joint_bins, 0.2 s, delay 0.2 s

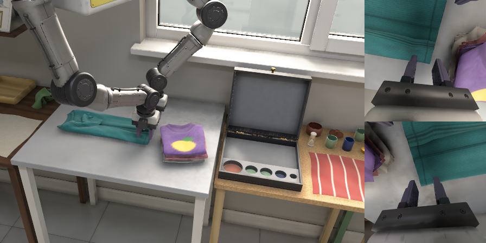R joints -44 28 -35 96 -8 -41 -62, -38 -219 44, 4 7 -100, 93 35 7, 36. L joints -14 -2 -92 65 -19 -67 29, -81 -106 45, 7 -3 -100, -94 -35 -6, 36. Torso joints 728. Base. Camera -790 835 895, 42 -72 -56, -85 -53 4

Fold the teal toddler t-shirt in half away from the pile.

129 127 128 126 128 129 128 97 128 127 128 126 128 129 128 98 128 128 128 128
